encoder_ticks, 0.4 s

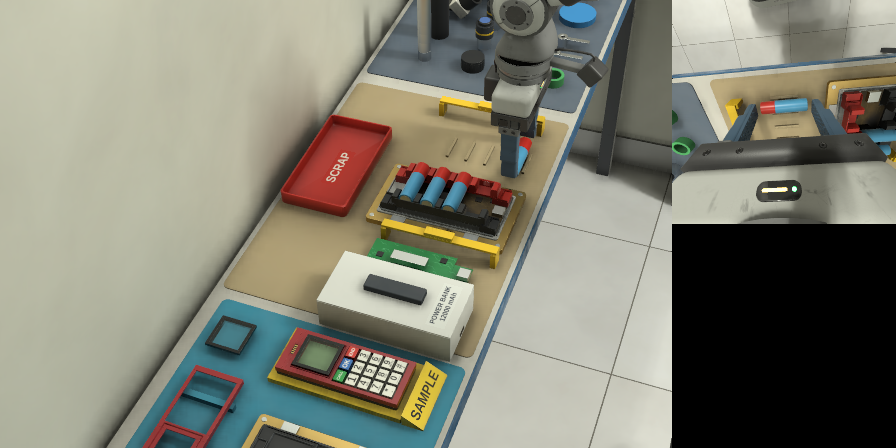R joints 9 24 109 0 48 -4, 545 -71 25, -1 1 -100, 9 100 1, 75. Torso joints 353. Camera 387 948 896, 28 -66 -70, -95 -32 -7
2145,2317,3289,2053,2594,2004,75,353

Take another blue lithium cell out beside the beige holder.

2108,2304,3249,2053,2647,2042,75,353
